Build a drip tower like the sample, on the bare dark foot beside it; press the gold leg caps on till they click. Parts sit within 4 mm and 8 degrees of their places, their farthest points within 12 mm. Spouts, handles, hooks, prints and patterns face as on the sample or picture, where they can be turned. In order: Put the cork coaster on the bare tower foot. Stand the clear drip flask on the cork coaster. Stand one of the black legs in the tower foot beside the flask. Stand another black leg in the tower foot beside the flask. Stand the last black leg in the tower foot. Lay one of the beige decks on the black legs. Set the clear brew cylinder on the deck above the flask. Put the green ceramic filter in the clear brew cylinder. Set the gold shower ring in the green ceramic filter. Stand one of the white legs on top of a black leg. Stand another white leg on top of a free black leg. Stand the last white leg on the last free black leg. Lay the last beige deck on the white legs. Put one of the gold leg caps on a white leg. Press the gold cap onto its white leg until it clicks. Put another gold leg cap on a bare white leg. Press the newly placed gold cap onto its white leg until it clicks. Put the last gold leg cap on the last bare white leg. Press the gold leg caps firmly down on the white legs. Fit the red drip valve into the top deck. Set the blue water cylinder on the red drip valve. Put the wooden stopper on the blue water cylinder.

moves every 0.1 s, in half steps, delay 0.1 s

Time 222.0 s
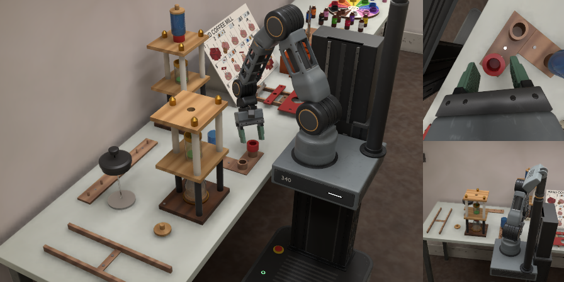C534 R529779656513587452403500474060e551660651

R502518489
hold
hold
R500500500500500500478
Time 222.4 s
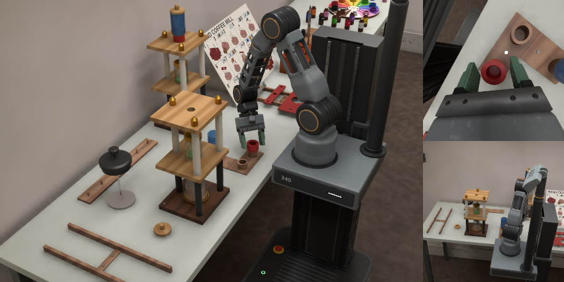C534 R529782654513587452403500474060e548662652

R500500500
hold
hold
hold
hold
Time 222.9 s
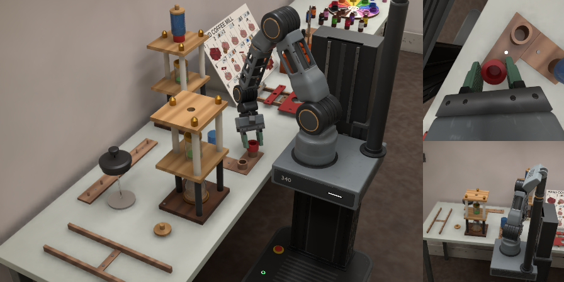C534 R529782654513587452403500474044e548662652

hold
R500500500500500500494
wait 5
R500484500
R500466500
R498452496
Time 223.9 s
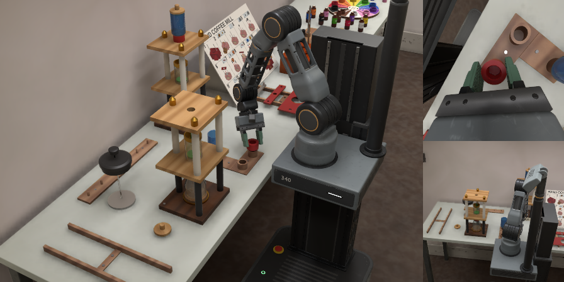C534 R529779654513587452403500474044e549661651

R493440493
R482426483500496500500
R472416474500494500500
R467414470500494500500
